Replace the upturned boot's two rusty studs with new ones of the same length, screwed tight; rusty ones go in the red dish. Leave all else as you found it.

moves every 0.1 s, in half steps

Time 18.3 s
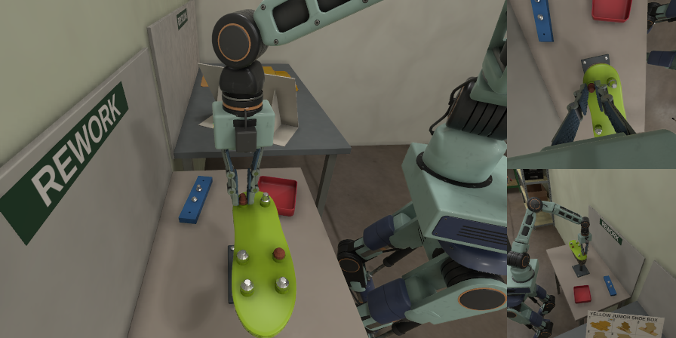C536 R495587350501600500597499525017e573483333

R499494499500388500500
R499492499500390500500e500480535
R499490499497400500500e500480538
R499490499500438500500e500484530
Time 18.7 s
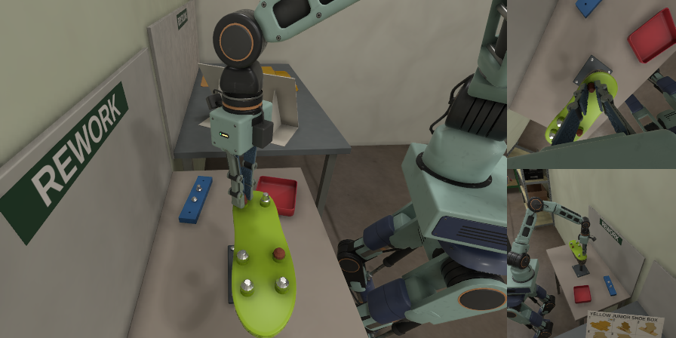C536 R495587350501600499548500588017e572479341

R499490499500478500500e502492513
hold
hold
R500500500500500500500
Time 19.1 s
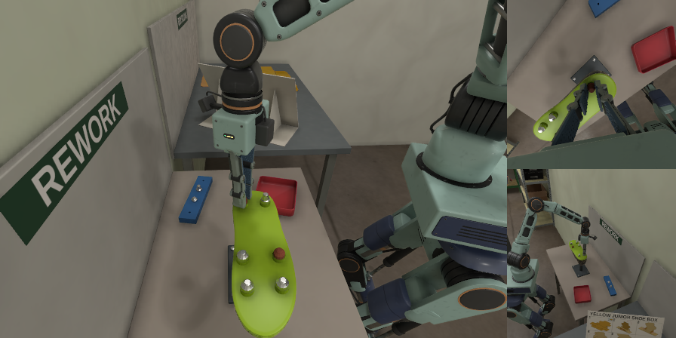C536 R495587350501600500538500592017e572478342

hold
hold
hold
R500500500500500500500
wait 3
R500500500500500500510
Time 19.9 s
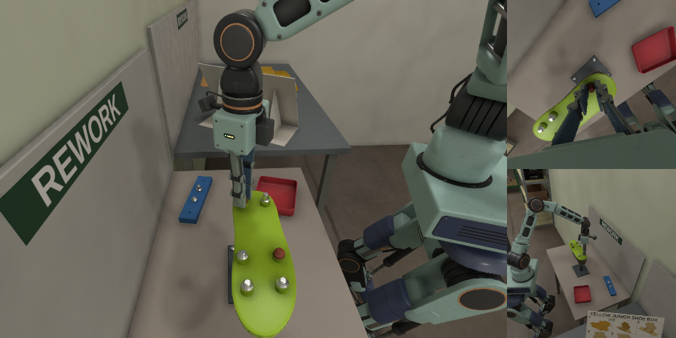C536 R495587350501600499538500593017e572478342

R500500500500500500508
hold
hold
hold
R500498500500530500500
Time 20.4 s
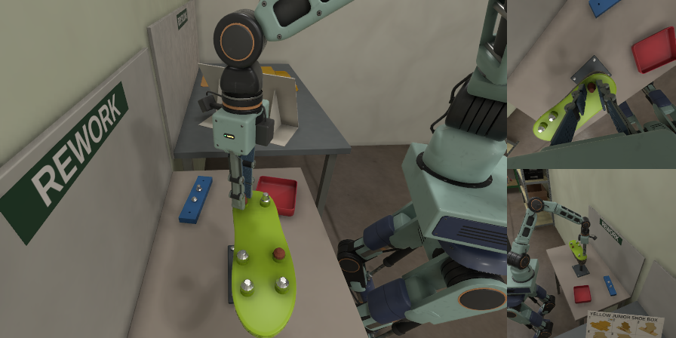C536 R495587350501600499538500593025e572478342

R500494500500576500500
R501494499500604500500e506512467
R501496499500608500500
R500500500500610500500e503520462
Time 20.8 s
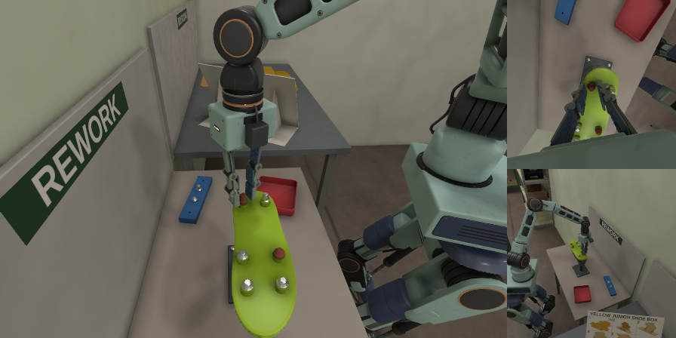C536 R495586350501600499588500548025e573480337

R500502500500610500500
R500502500500608500500e500526462
R500500500499610499500
R500500500500610500500e498530460
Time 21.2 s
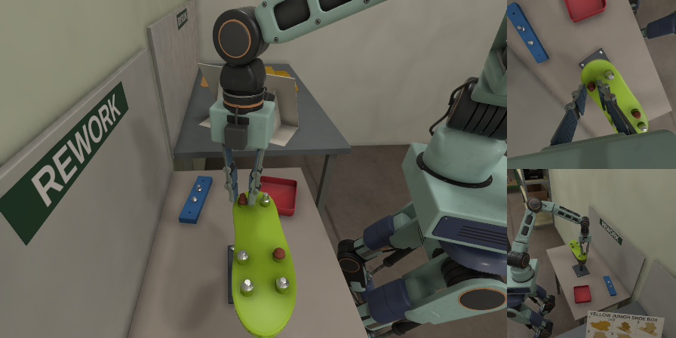C536 R495586350500600499597499476025e573485329

R500502500501610499500
R501502499500608500500e496534463
R500500500500608500500
R500500500500608500500e496534469
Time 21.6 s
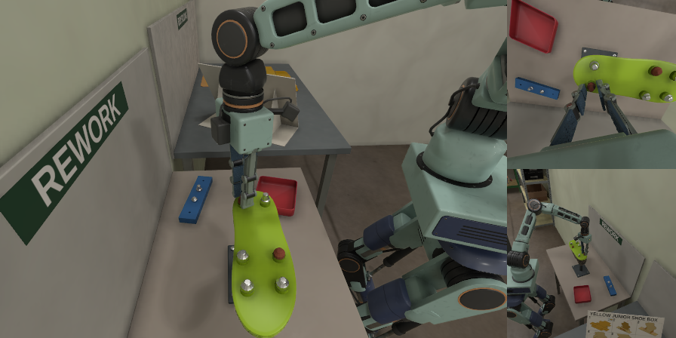C536 R495586350500600499538499408025e573492321

R500502500499610499500
R500502500499610499500e493538469
R500502500500608500500
R500502500500610500500e496538472
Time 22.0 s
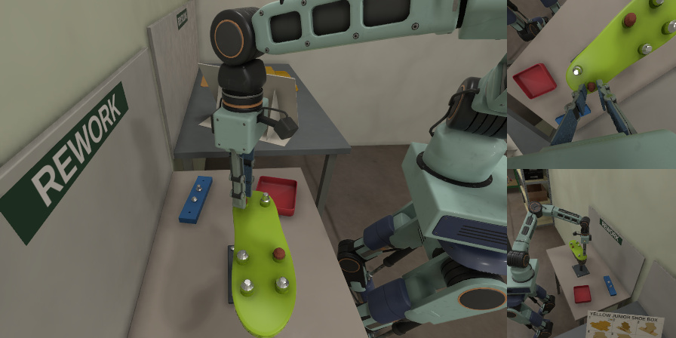C536 R494586350501600499457499410025e572500314

R501502501500610500500
R500502500500608500500e495536479
R500500500500610500500
R500500500500608500500e491538483
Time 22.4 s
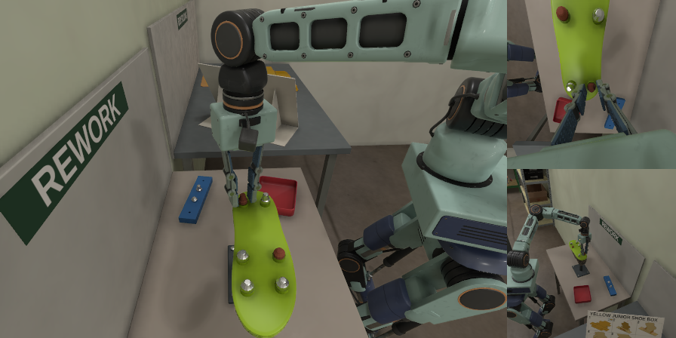C536 R494587350500600499404500472025e571508309

R500502500500608500500
R500502500500610500500e491536486
R500500500499608499500
R500502500500610500500e493530490
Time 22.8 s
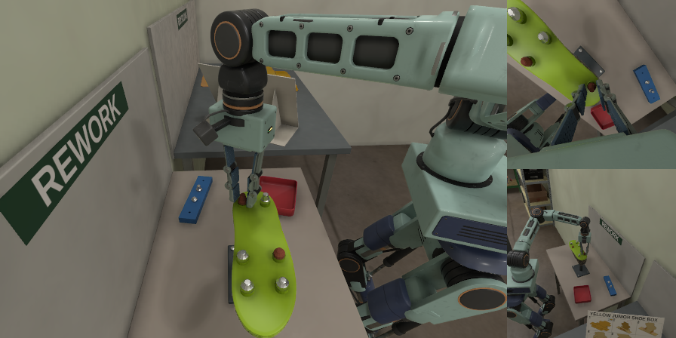C536 R494587350501600499414501551025e569515306

R499502501500612500500e494534489
R501502499500610500500
R500500500500610500500e493528493
R500500500500582500500
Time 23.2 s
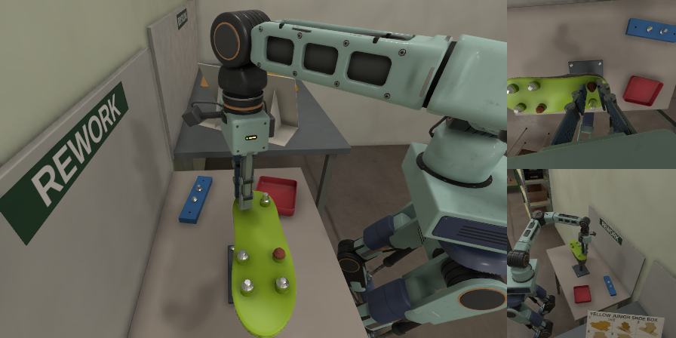C536 R494587350500600499481501598025e568522304

R500500500500536500500
R500500500500508500500
R500500500500500500487
hold
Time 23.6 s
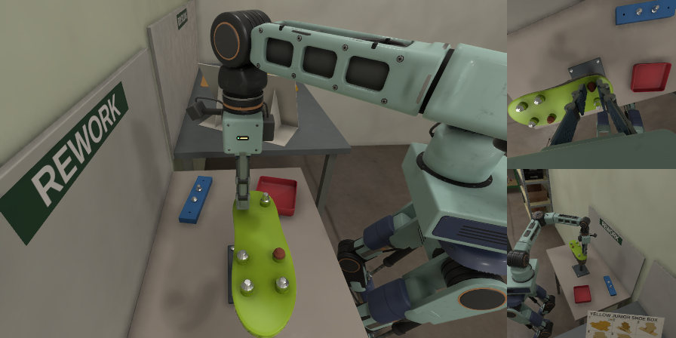C536 R494587350500600499497501600025e568523304

hold
hold
hold
R500500500500500500493
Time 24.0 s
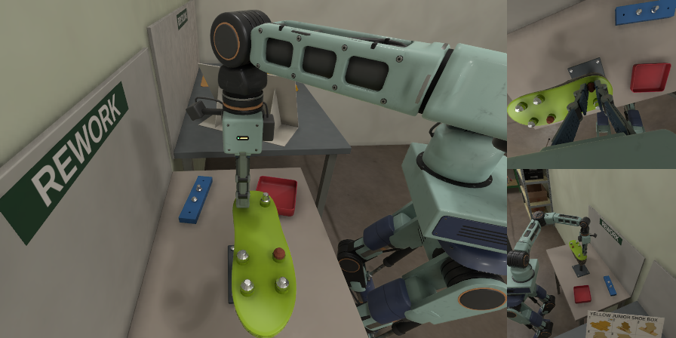C536 R494587350500600499497501600017e568523304

R500500500500500500504
R500500500500470500500
R500500500500426500500e504482504
R500500500500398500500e505476507
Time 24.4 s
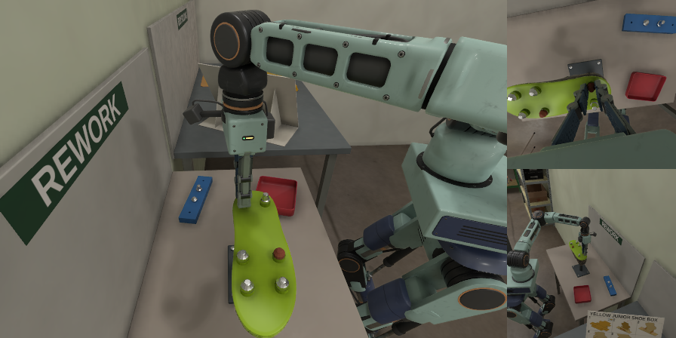C536 R494587350500600499471501596017e568521304

R500500500500392500500e506472508
R500500500500390500500e505472510
R500500500500390500500
R501500499500390500500e505470513
